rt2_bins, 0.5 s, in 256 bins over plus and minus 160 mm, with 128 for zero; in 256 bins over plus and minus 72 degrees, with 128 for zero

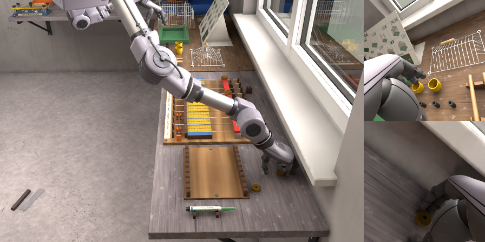R 367 -705 2, 0 0 -100, 87 -50 0, 51, tips 15 14 124, 23 80 125, 5 81 125, -11 40 66, -27 38 59. L 487 386 190, 0 0 -100, -100 0 0, 96, tips 15 12 123, 26 -105 124, 5 -106 125, -16 -106 122, -40 -102 103. Base. Camera -328 -1295 743, 42 73 -53, 86 -51 -1

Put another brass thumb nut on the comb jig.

0 128 128 128 128 128 128 156 128 131 128 128 122 128 128 122 128 128 128 128 128 128 128 128 128 128 128 128 128 0 128 128 128 128 128 128 128 128 128 128 128 128 128 128 128 128 128 128
